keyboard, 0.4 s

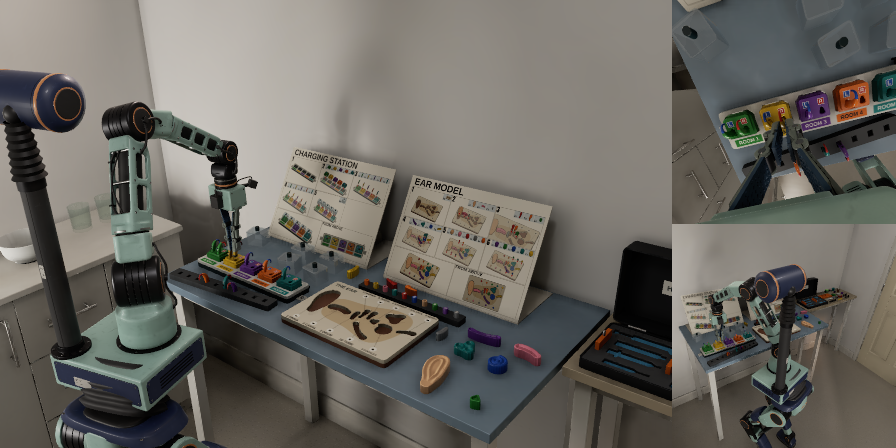R -343 842 1831, 0 100 0, 75 0 -67, 8. Base. Camera 935, -2 40 92, 100 5 0

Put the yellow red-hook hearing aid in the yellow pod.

> a1 f15 k1 q1 x8
